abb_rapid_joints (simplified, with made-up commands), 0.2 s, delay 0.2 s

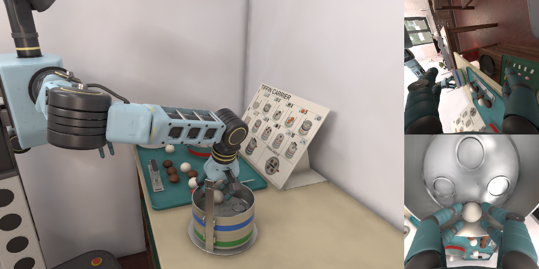R joints 63 104 -77 102 -70 71 12, 354 -487 91, 9 27 -96, -95 31 0, 30, tips 18 -23 131, 19 23 131, -19 23 131, -19 -23 131. L joints -25 7 -10 141 69 -100 -78, 218 5 107, -20 -88 -42, 27 36 -89, 112, tips 19 66 131, 19 -66 131, -19 -66 131, -19 66 131. Torso joints 639. Base. Camera -61 -971 523, 56 74 -38, 79 -61 -1
T_ROB_R: MoveAbsJ [62.6,103.5,-77.3,101.6,-69.7,70.8,11.5], v10, fine, tool0;
T_ROB_R: g_MoveTo 30.2;
T_ROB_R: Set_thumb [18.3,-23.0,131.1];
T_ROB_R: Set_index [18.6,23.4,131.0];
T_ROB_R: Set_middle [-18.6,23.5,131.1];
T_ROB_R: Set_ring [-18.6,-22.8,130.6];
T_ROB_L: MoveAbsJ [-25.2,6.7,-9.9,140.7,69.1,-100.2,-78.1], v10, fine, tool0;
T_ROB_L: g_MoveTo 111.7;
T_ROB_L: Set_thumb [18.6,66.1,131.0];
T_ROB_L: Set_index [18.6,-66.1,131.0];
T_ROB_L: Set_middle [-18.6,-66.0,131.1];
T_ROB_L: Set_ring [-18.6,66.1,131.0];
Set_torso [639.2];
Set_base [0.0,0.0,0.0];

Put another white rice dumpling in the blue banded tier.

T_ROB_R: MoveAbsJ [70.2,104.9,-67.6,103.0,-69.0,87.0,17.4], v300, fine, tool0;
T_ROB_R: g_MoveTo 32.1;
T_ROB_R: Set_thumb [18.3,-24.0,131.1];
T_ROB_R: Set_index [18.6,24.4,131.1];
T_ROB_R: Set_middle [-18.6,23.6,131.0];
T_ROB_R: Set_ring [-18.6,-23.6,130.6];
T_ROB_L: MoveAbsJ [-25.2,6.6,-9.8,140.8,69.2,-100.2,-78.0], v10, fine, tool0;
T_ROB_L: Set_middle [-18.6,-66.1,131.0];
Set_torso [638.3];
